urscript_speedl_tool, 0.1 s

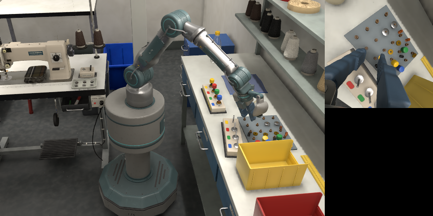R 425 931 1296, 38 92 11, 60 -16 -78, 34. Camera 1025, 0 56 83, 100 0 0

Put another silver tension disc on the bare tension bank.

speedl(in_tool([0.128, 0.026, 0.096, -0.23, -0.34, 0.62]), a=5)
rq_move(159)
